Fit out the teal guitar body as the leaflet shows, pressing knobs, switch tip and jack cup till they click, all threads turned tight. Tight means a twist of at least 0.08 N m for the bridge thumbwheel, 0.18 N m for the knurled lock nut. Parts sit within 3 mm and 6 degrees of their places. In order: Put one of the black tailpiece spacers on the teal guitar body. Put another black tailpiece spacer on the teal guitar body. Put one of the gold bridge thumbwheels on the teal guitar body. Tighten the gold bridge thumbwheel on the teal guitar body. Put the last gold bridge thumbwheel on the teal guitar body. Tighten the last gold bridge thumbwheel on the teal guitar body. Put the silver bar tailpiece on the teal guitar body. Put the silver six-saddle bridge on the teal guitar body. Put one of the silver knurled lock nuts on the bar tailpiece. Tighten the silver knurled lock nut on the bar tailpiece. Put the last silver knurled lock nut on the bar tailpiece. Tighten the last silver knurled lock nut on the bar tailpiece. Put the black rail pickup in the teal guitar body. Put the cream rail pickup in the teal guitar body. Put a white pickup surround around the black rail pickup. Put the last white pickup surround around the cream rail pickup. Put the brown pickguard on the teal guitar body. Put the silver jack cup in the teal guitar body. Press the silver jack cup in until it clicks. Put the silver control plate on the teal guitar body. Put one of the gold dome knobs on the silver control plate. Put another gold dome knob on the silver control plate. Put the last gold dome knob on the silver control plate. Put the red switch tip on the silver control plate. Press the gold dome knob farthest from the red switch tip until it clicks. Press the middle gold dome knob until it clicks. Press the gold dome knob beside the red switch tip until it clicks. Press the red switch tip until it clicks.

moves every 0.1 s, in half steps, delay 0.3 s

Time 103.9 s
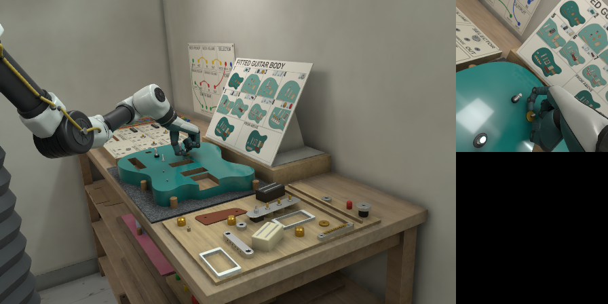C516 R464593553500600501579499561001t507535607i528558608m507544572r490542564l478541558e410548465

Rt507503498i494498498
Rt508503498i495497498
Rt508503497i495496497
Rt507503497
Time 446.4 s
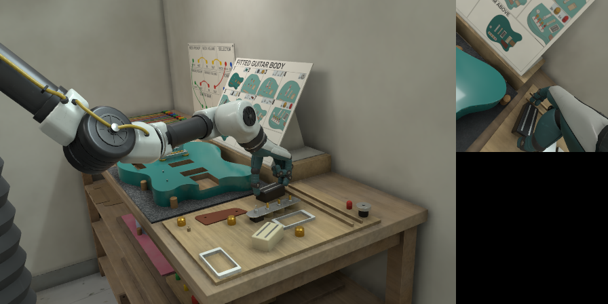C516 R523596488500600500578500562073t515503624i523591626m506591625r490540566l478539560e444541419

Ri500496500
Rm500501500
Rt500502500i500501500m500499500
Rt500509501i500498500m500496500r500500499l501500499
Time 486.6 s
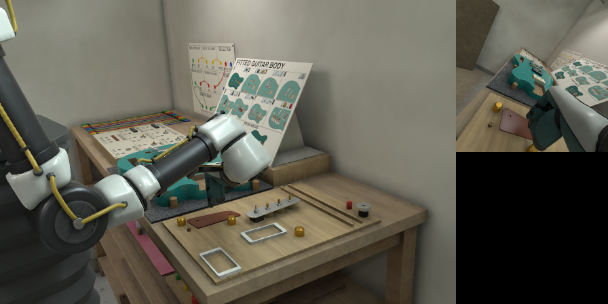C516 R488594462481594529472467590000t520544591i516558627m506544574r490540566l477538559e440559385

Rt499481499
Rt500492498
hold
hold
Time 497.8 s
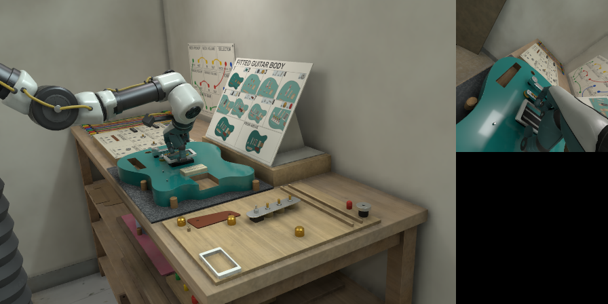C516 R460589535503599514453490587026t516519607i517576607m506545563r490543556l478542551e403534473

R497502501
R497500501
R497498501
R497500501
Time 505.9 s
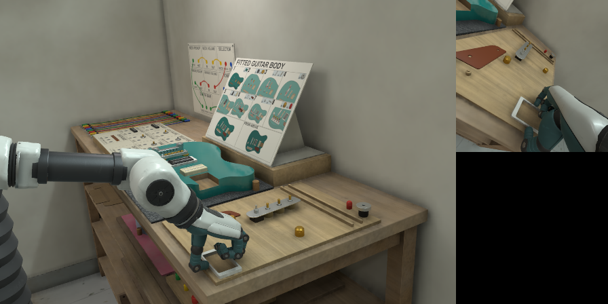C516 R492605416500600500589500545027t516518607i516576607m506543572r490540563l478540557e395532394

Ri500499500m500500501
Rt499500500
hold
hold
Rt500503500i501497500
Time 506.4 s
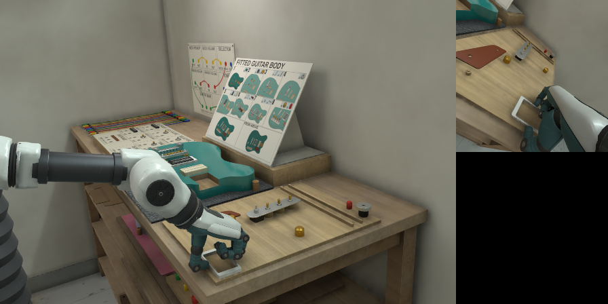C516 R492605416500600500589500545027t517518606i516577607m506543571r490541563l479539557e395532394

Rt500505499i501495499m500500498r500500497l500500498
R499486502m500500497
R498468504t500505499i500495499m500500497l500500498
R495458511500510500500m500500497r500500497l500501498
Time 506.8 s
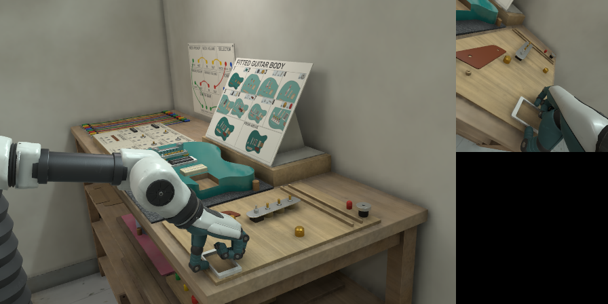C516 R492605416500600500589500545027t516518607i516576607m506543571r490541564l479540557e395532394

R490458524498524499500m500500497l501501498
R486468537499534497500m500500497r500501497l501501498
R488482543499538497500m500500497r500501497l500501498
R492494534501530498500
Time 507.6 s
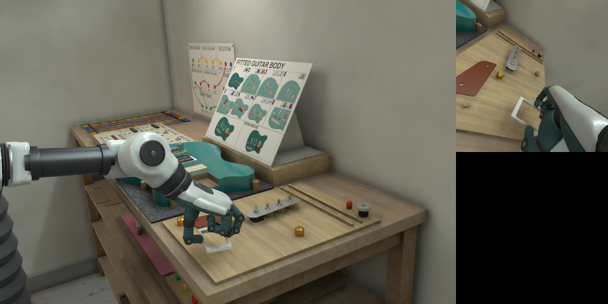C516 R490596424501600499598499520026t515519607i516576607m506543564r490542557l479541552e390534392

B500500501
B499498509
B498496525
B497493542
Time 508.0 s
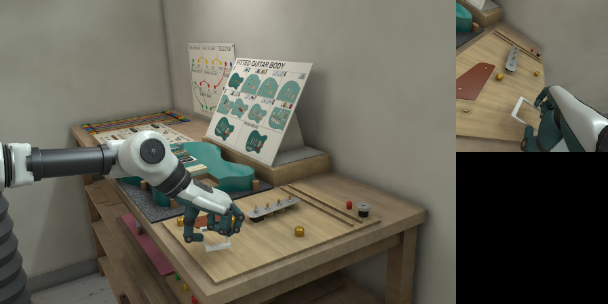C516 R490596425501600499598499519026t516519607i516576608m506544563r490543556l478542551e390534393

B496490556
B496489563
B496489566
B496490561
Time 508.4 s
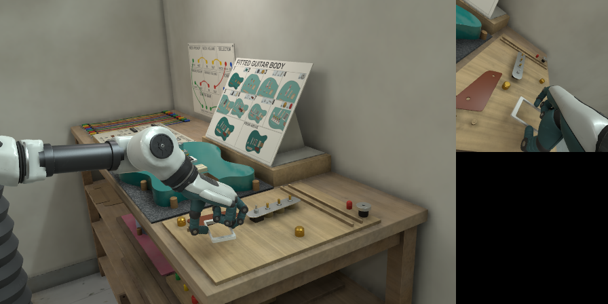C516 R493596435502600499597499525026t516519607i516576608m506544563r490543556l478542551e396534396

B497491552
B498493538
B499496521
hold
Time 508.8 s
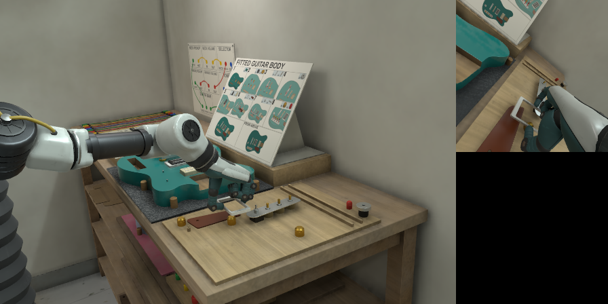C516 R500596466501600500589499545026t516519607i516576608m506544563r490543556l478542551e414534410

hold
hold
hold
hold
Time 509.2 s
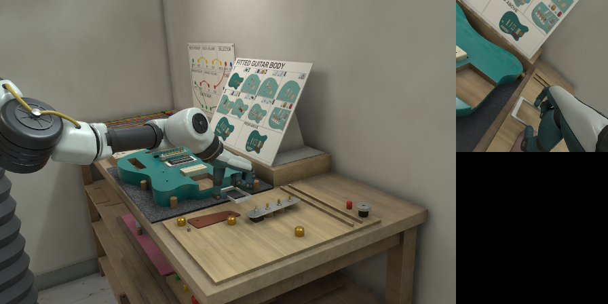C516 R500596475501600500587499550026t516519607i516576608m506544563r490543556l478542551e416534412

hold
hold
hold
R492478508500508500500
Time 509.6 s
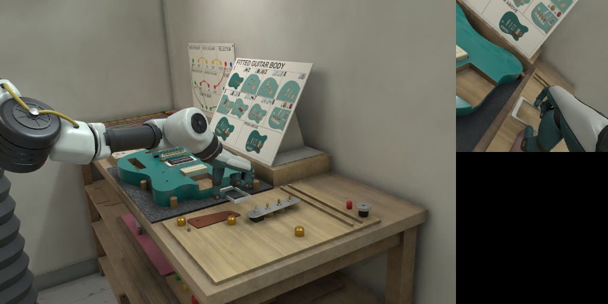C516 R500596475502600500587499550026t516519607i516576608m506544563r490543556l478542551e416534412

R486464516501518498500
R482460527499526497500
R477472533499534497500
R476476540499538497500
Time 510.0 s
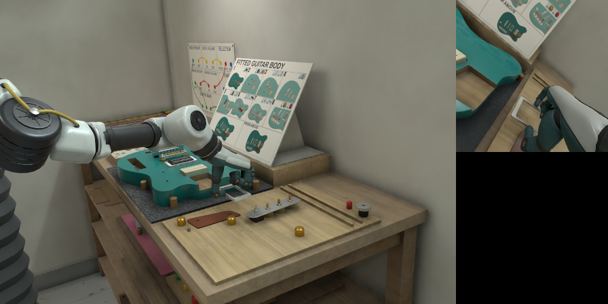C516 R499593476502600500590498544026t516519607i516576608m506544563r490543556l478542551e416534412

R474484539497538497500
R475486537496538498500
R475490537498538499500
R476492535499538497500
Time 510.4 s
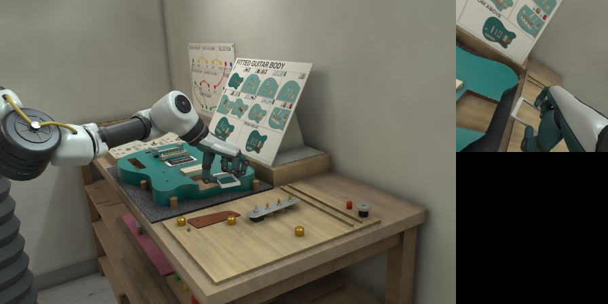C516 R495588483504600498598496520026t516519607i516576608m506544563r490543556l478542551e412542421

R475494537497538497500
R475494537496538498500
R475494537496538498500
R475494537496540498500
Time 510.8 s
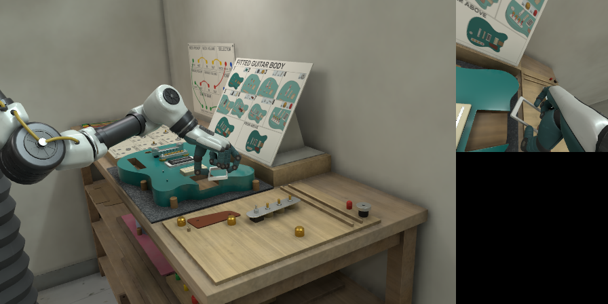C516 R490587489505600497600495496026t516519607i516576608m506544563r490543556l478542551e407548433

R478496536496538498500
R476496535496538498500
R476496535496538498500
R476496535498538499500
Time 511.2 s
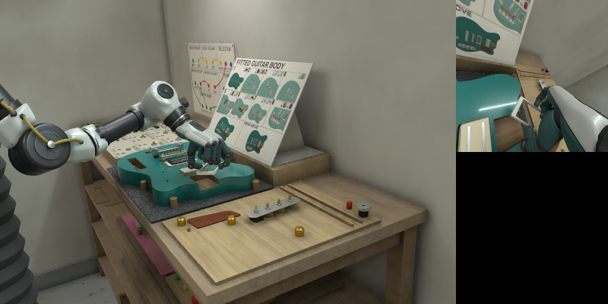C516 R485586497504600493594494468026t516519607i516576608m506544563r490543556l478542551e402552451

R476498535498538499500
R476498535496538498500
R476498535496538500500
R477500533497536501500
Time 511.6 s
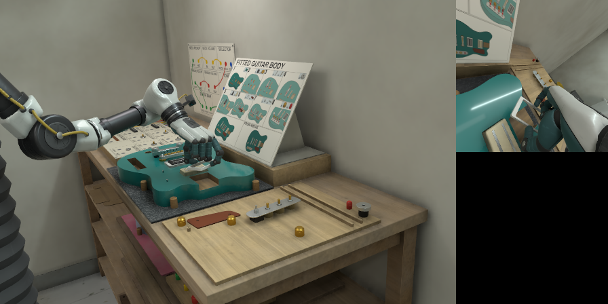C516 R481586504503600490582492443026t516519607i516576608m506544563r490543556l478542551e400550467

R477502533497536501500
R477504532498536499500
R478506530498532499500
R486504518497520501500
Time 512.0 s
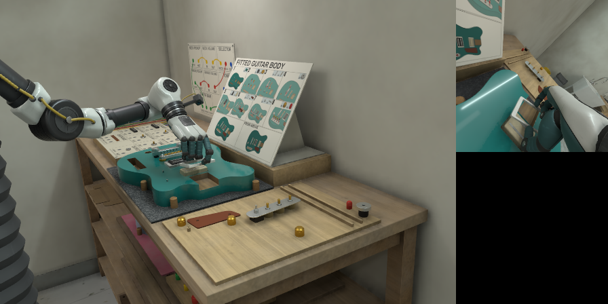C516 R476587512500599488564491423026t516519607i516576608m506544563r490543556l478542551e400543481

hold
hold
R496496498503500499500
hold
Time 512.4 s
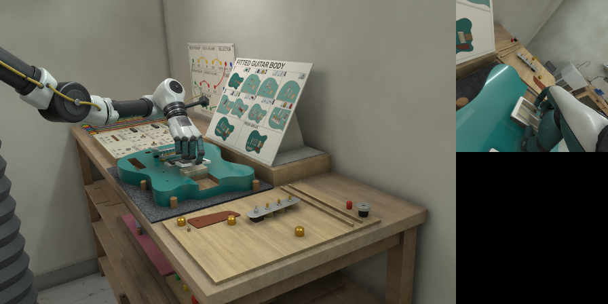C516 R473589517497599486548489413026t516519607i516576608m506544563r490543556l478542551e402535491

hold
hold
hold
R498496499
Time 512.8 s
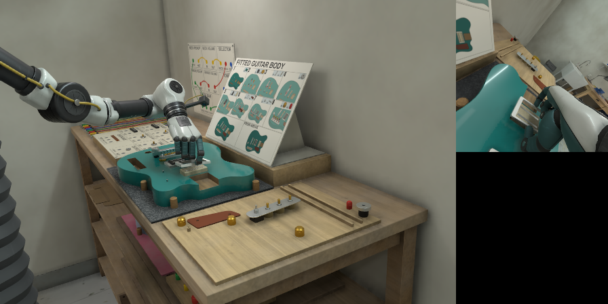C516 R473589517497599487548490413026t516519607i516576608m506544563r490543556l478542551e402535491

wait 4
R497496497
hold
hold
hold
R498498499498500499500
R499498497
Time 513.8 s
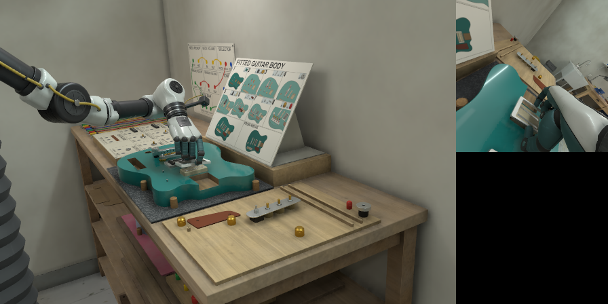C516 R473589516497599487548490413026t516519607i516576608m506544563r490543556l478542551e402535491

R499502497
R496504498
R496504498
R496502500
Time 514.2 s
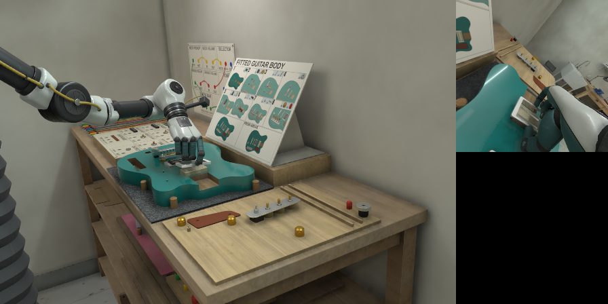C516 R473589516497599486548489413026t516519607i516576608m506544563r490543556l478542551e402535491

R498500499
R498500499
hold
R497498497
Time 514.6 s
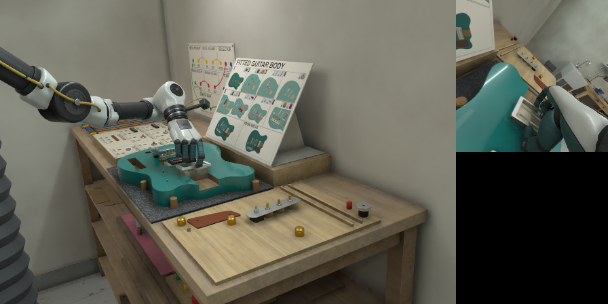C516 R473591516497599486548489413026t516519607i516576608m506544563r490543556l478542551e402535491

R495498496501498498500
R495498496
R497500497500500496500
R499500497502500495500
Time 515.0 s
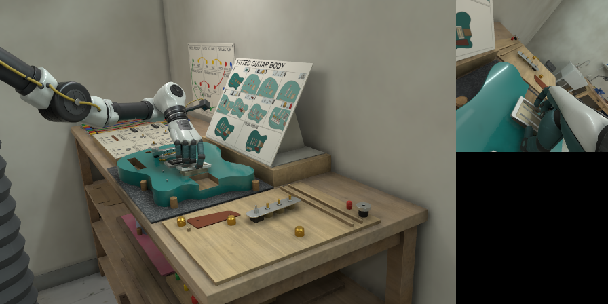C516 R473591516498599486548489413026t516519607i516575608m506544563r490543556l478542551e403535491

R497500497504500495500
R496500498507500494500
R498502499509502495500t499505499m500501499
R497502501511502496500
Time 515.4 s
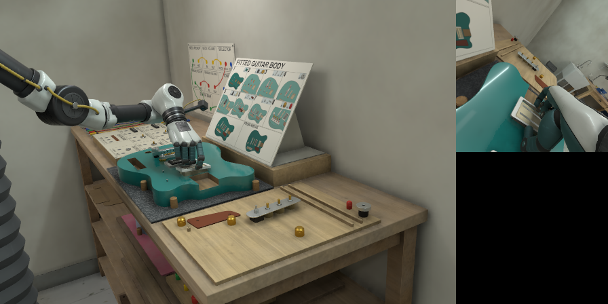C516 R473592516501599488548489413026t516518607i516575608m506544563r490543556l478542551e401537489

R497502501511500500500
R498504499512500503500
R498502499509500504500
hold
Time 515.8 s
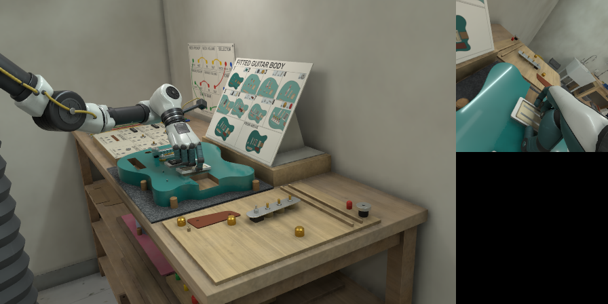C516 R473593516503600495547494412026t515519607i516575608m506545562r490543556l478542551e400540487

hold
hold
Rt500502499i500497499
Rt501500500i500499500
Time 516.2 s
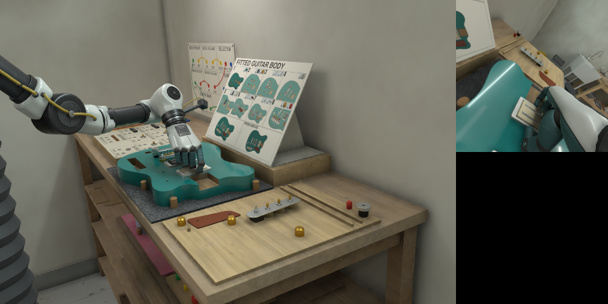C516 R473594516501600499547498412026t515519607i516575608m506545562r490543556l478542551e400540485

Rt499498500i500502500
Rt499496502i499503501
hold
Rt500498501m500500501
R498490499m500499503r500499502l500499501
R498476495
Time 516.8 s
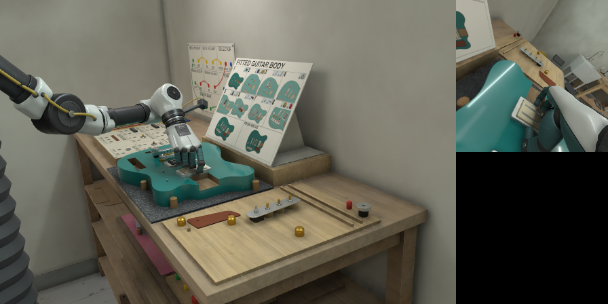C516 R473594516501600499547498412031t515516608i516578608m506545562r490543556l478542551e400540485

R505468474500502500500m500499504r500499504l500499501
R513474440500504500500m500500506r500499504l501498503
R521482413500504500500m500500506l501499503
R523490399502504501500m500500506l501498504
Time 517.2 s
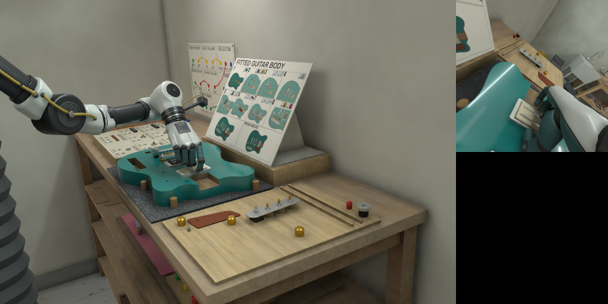C516 R473591515501600499547499412031t515515608i516579609m506544565r490542558l478541552e400541485

R525494398502504501500t501500500r500500502l501498503
R525500399500506500500l501499503
R524504401500506500500m500500501r500500502
R523510399500506500500r500500502
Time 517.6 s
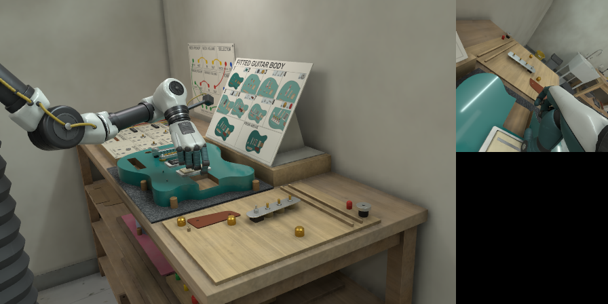C516 R478589497500600500544500410031t515515608i516579609m506544572r490541562l479539556e403546472

R523518403500504500500r500500502l500500501
R521530407500504500500r500500502l500500501
R517538427500504500500
R510544452
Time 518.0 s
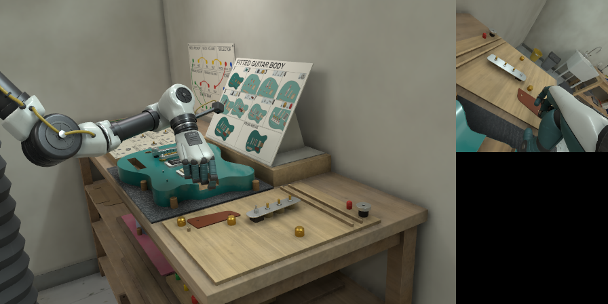C516 R484592474500600500541500409031t516515608i516579609m506544574r490541565l479539558e409548448

R503534479
R499516493
hold
hold
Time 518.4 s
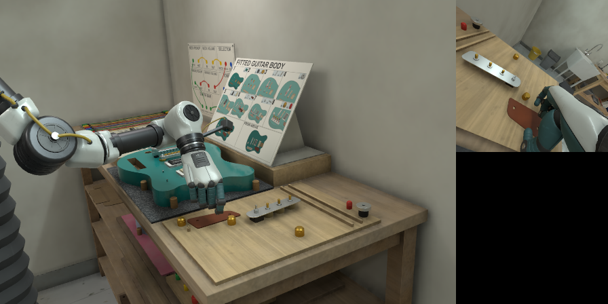C516 R487600463500600500539500408031t516515608i516579609m506544574r490541566l479539559e410547441

hold
hold
hold
hold
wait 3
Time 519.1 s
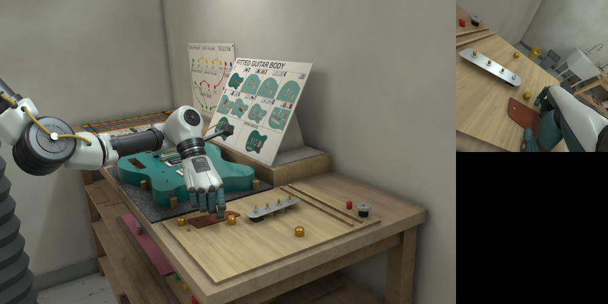C516 R487601463500600500539500408031t516515608i516579609m506544574r490541566l479539559e410547441

hold
R498498504
hold
R499496502
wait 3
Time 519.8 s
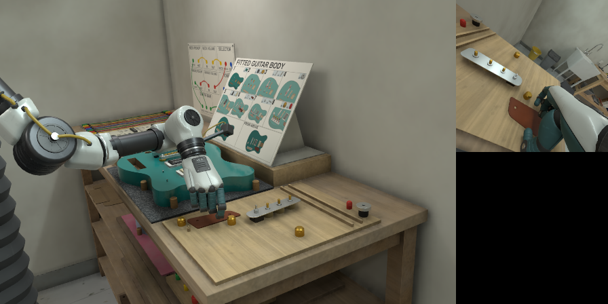C516 R488601463500600500539500408031t516515608i516579609m506544574r490541566l479539559e410547441

R498512499t500501500i500498500
R497524497t500504499i501496499m500500498r500500498l500501498
R496520498t500501500i500499500m500499500r500499500l500501500
Rt500503499i500498499m500500499r500500499l500501499
Rt500498500i500502500m500500501r500500501l500500501
Ri500503499m500500501
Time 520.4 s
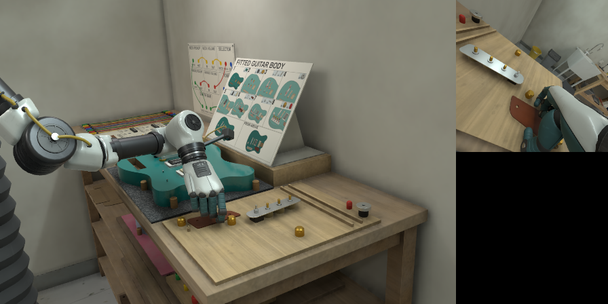C516 R488604463500600500539500408028t516517608i516576608m506544573r490541565l479539558e410548442

R498498499t500497500
Rl501500501
hold
Ri500499501
Rt500498500
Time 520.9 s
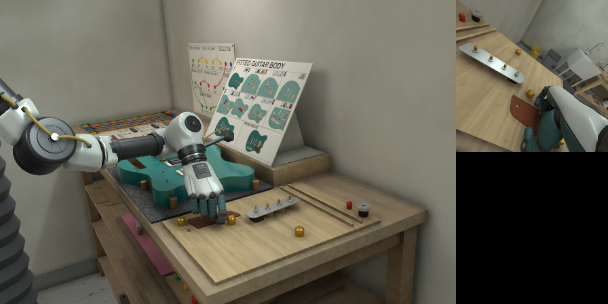C516 R488605463500600500539500408029t516517607i516579607m506543574r490540566l478539559e409548442

Ri500499500
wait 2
Rt501504499i501495500
R497500501t501505499
Ri501495500
Rt500503500i500498500
Rt500502500m500500499l500500499
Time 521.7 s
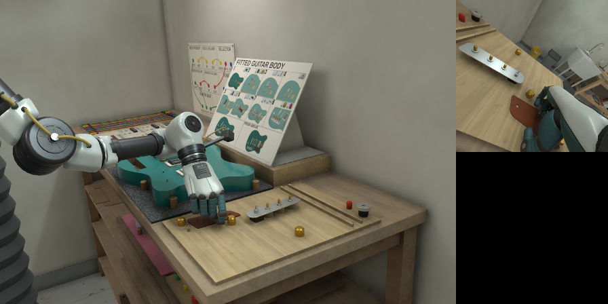C516 R488605462500600500539500408027t516517607i517576607m506543574r490540566l479539560e409548442

Rt500504499i500496499m500500497r500500497l500500497
hold
Rm500500497r500500497
Rm500500497r500500497l501500498
hold
Ri501495499m500500497r500500497l500501498
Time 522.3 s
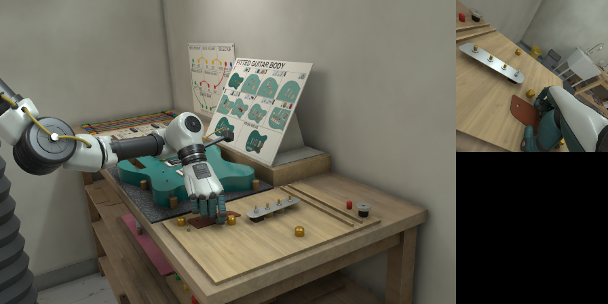C516 R488605463500600500539500408025t516518607i516575607m506544571r490540563l479539557e409548442

Rm500500497r500500497l500500498
hold
Rm500501497r500501498l500501498
hold
hold
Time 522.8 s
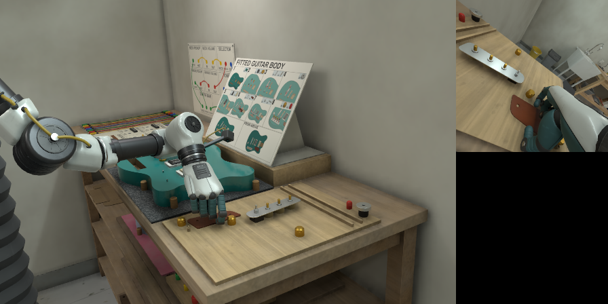C516 R488605462500600500539500408026t517518607i517575607m506544567r490540559l479540554e409548442

R499488502r500502499
R499470502
R495448507500494500500
R486430518498484499500
R477430527498474499500
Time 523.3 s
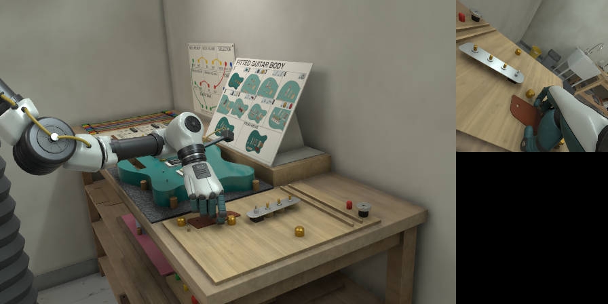C516 R488604463500600500539500408026t517518607i517575608m506545564r490542557l478541552e410548441

R473444536498466499500
R472462538498464499500
R472472540497462497500
R472478540497462497500
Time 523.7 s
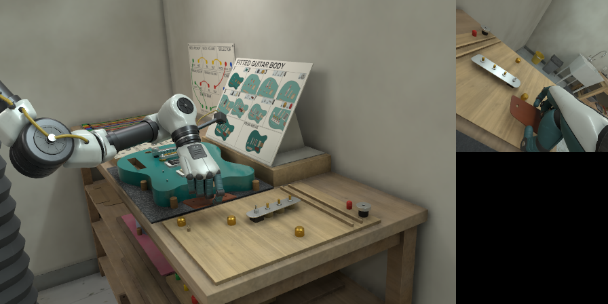C516 R485591467501600499551499414026t517519607i517574608m506545564r490543557l478541552e408548437

R471484542499462497500
R472486540499462497500
R470488539499462497500
R472490540499462497500
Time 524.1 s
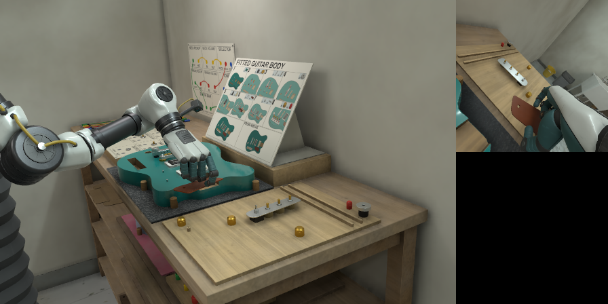C516 R480586474503600498570497429026t517519607i517574608m506545564r490543557l478541552e404551436

R472492540499462497500
R472494540499462497500
R470494539499462497500
R470496539499462497500
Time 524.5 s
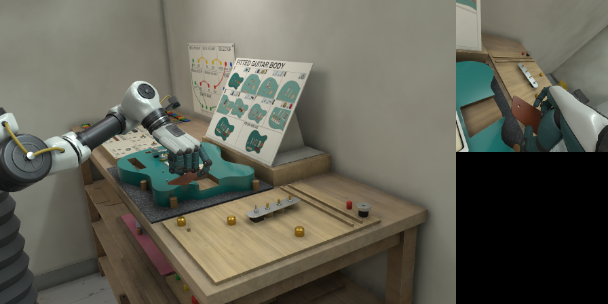C516 R473584483505600498589494454026t517519607i517574608m506545564r490543557l478541552e396555436

R472496540500464496500
R472498540502464496500
R472500540501462498500
R472502540501462498500
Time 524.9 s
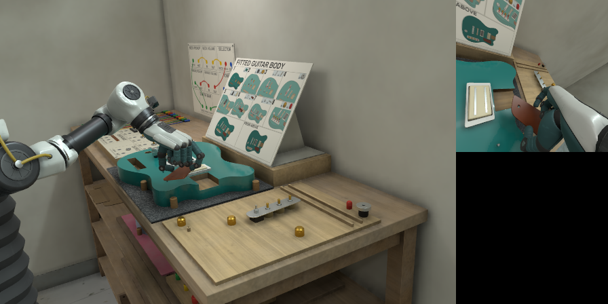C516 R468584491508600499598492480026t517519607i517574608m506545564r490543557l478541552e389557436

R470502537502462496500
R470504537502462496500
R472508540501462498500
R475514537501466498500
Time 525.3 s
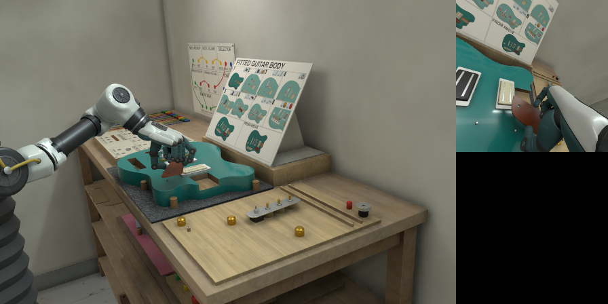C516 R462584499510600501599490507026t517519607i517574608m506545564r490543557l478541552e383559436

R477522532501470498500
R481522522501478498500
R491510511
hold
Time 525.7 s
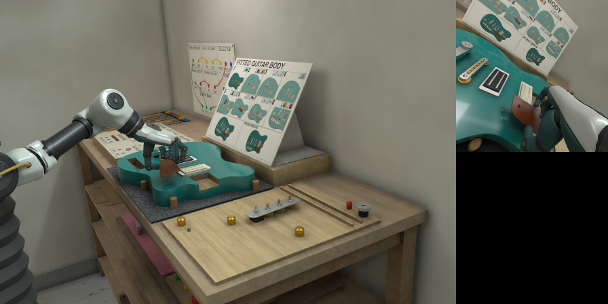C516 R457586506511599504595489530026t517519607i517574608m506545564r490543557l478541552e379560436

hold
hold
hold
hold
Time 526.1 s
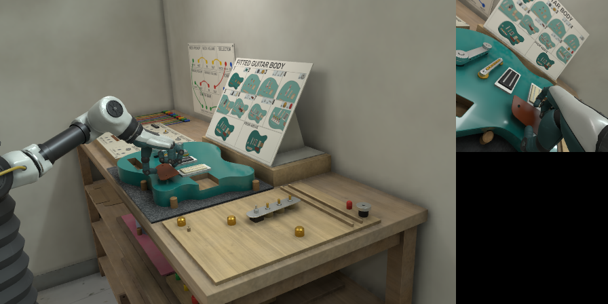C516 R455589509511599505591488539026t517519607i517574608m506545564r490543557l478541552e377560436

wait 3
R498498504500498500500
R498500505498494499500
R498502505497494497500
R498506504
R499508502
R497506501
